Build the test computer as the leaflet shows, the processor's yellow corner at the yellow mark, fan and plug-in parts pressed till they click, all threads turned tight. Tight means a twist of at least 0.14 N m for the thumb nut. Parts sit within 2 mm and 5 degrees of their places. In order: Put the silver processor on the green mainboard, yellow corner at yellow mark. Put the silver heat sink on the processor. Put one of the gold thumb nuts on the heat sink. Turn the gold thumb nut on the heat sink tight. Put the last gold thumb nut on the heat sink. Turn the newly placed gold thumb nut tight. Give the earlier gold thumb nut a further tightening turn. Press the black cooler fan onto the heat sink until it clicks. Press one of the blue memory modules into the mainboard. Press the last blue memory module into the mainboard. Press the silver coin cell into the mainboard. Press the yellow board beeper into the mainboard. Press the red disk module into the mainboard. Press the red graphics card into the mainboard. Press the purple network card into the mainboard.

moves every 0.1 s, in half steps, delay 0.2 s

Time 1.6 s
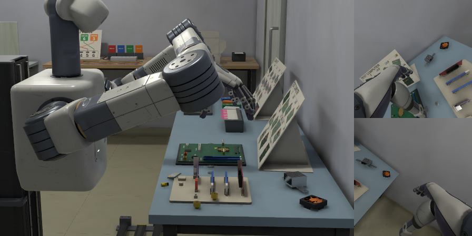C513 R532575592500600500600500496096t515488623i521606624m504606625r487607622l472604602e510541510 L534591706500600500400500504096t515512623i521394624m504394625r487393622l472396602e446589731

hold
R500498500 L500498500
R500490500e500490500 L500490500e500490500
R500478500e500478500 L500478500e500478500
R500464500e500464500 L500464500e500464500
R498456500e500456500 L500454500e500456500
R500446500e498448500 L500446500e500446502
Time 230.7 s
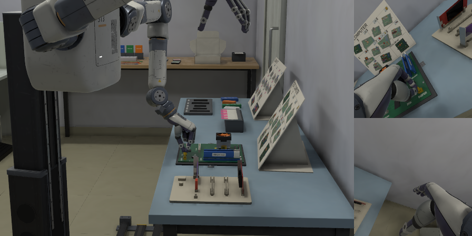C513 R531522613500600500596500472096t515488623i521606624m504606625r487607622l472604602e490488540 L507643745501600501400501506000t515458624i517449625m507456566r490458559l478459553e481517771

hold
hold
L496502503
L496486501
L498484500m500500499r500499499
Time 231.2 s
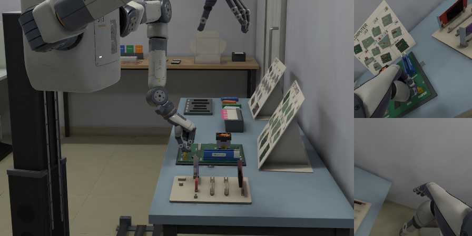C513 R531522613500600500596500472096t515488623i521606624m504606625r487607622l472604602e490488540 L507643745501600500400501506000t514458624i517449625m507455563r490458557l478458551e481517771

L500488500i502513495
hold
hold
hold
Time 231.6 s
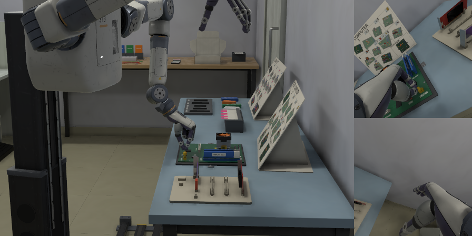C513 R532522614500600500596500472096t515488623i521606624m504606625r487607622l472604602e490488540 L507641745500600500400500506000t514458624i517448626m507455563r490457556l478458551e482515770

Lt502489497i502509497m500500501
Lt501502501i500494501m500504510
Lt500524504i502470503m498494540r500502502l501501501
Lt500547501i503458501m499461559r500501503l501502503
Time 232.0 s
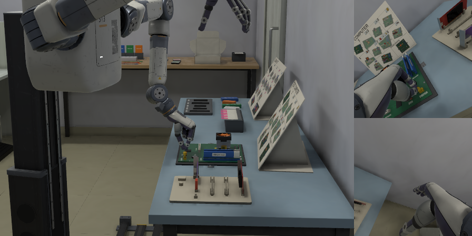C513 R532522614500600500596500472096t515488623i521606624m504606625r487607622l472604602e490488540 L507641745500600500400500506000t514458624i517448626m507455563r490457556l478458551e482514770

Lt501543500i504457498m499443551r500502508l501502506
Lt501531496i506474496m500448523l500501504
Lt500517496i504486496m502473503r500501505
L500500500i503494498m501486499r500501503l500500502
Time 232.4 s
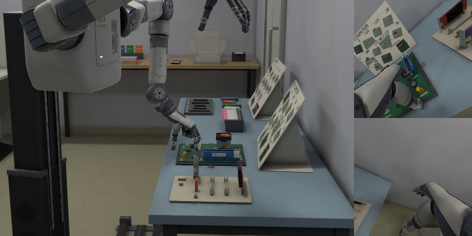C513 R531522614500600500596500472096t515488623i521606624m504606625r487607622l472604602e490488540 L507641745500600500400500506076t515500626i520403627m505415625r490459561l479460555e482514770

Lr500500502
Li500500501
Li500500501r500500501l500500501
L502488498t500489501i500516501m500512500l500501502
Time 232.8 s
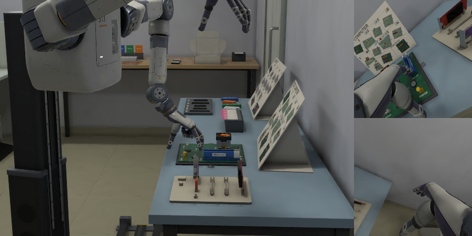C513 R531522614500600500596500472096t515488623i521606624m504606625r487607622l472604602e490488540 L507641745500600500400500506096t515512623i524394624m506395625r490460566l478460558e482514770

L501466492i500511501
L504452471t501487501i500512500m500512500
L506452439t501488500i500511500m500512500
L510466412t500488500i500512500m500512500
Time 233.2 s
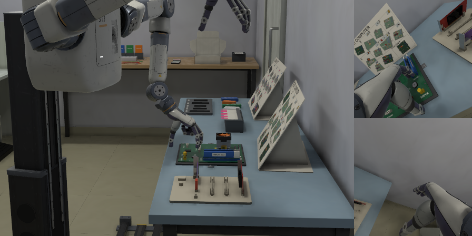C513 R532522614500600500596500472096t515488623i521606624m504606625r487607622l472604602e490488540 L507637744500600500400500506082t515502624i524407626m506405625r490460566l478461560e483512770

L511480400t500489500i500512500m500512500
L510490396t500489500i500511500m500512500
L510494392t500489500i500512500m500512500
L510494392t500490500i500512500m500512500
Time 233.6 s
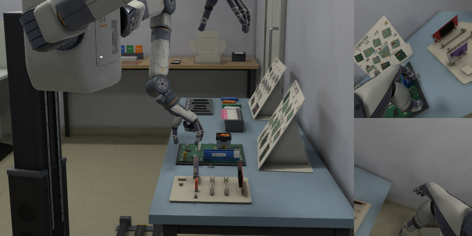C513 R531522614500600500596500472096t515488623i521606624m504606625r487607622l472604602e490488540 L509631728500600500400500506054t515489624i524421626m506419625r490460566l478461560e484510769

L512494391t500490500i500506500m500511500
L512494393t500490500i500506500m500505500
L512494391t500501500i500502500
L510494394t500496499i500506499m500504499r500500499l501500499
